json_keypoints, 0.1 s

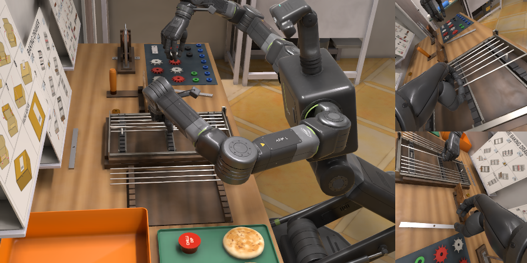R 473 -332 971, 0 0 -100, 63 77 0, 22, tips 15 28 124, 24 65 125, 6 65 125, -10 40 66, -21 40 59. L 519 27 885, -15 0 -99, -1 100 0, 0, tips 18 -37 106, 19 -52 108, 6 -45 63, -10 -43 56, -22 -42 51. Base. Camera 639 1454 1803, -12 -83 -54, -99 11 5
{"right": {"points": [473.4, -332.7, 1091.0, 460.2, -348.6, 971.0, 486.7, -316.2, 971.0], "thumb": [15.0, 28.4, 123.9], "index": [24.2, 65.1, 125.1], "middle": [6.2, 65.3, 125.0], "ring": [-9.9, 40.5, 65.9], "little": [-21.1, 39.5, 59.4]}, "left": {"points": [537.1, 26.9, 1003.5, 519.2, 36.6, 884.8, 519.4, 16.6, 884.8], "thumb": [17.9, -37.5, 105.9], "index": [19.5, -52.4, 107.6], "middle": [6.4, -44.6, 63.1], "ring": [-10.1, -43.4, 55.6], "little": [-22.2, -42.1, 50.7]}, "base": [0.0, 0.0, 0.000]}

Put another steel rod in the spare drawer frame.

{"right": {"points": [473.5, -332.5, 1091.0, 460.1, -348.6, 971.0, 486.9, -315.9, 971.1], "thumb": [14.8, 28.4, 123.9], "middle": [6.2, 65.3, 124.9], "ring": [-10.0, 40.6, 65.2], "little": [-21.6, 39.4, 58.9]}, "left": {"points": [540.0, 19.6, 993.0, 519.1, 29.4, 874.8, 519.2, 9.4, 874.8], "thumb": [18.4, -41.1, 104.3], "index": [19.3, -48.7, 105.1], "middle": [6.4, -44.7, 63.1], "ring": [-10.3, -43.7, 55.5], "little": [-21.8, -42.1, 50.6]}, "base": [0.0, -0.1, 0.000]}
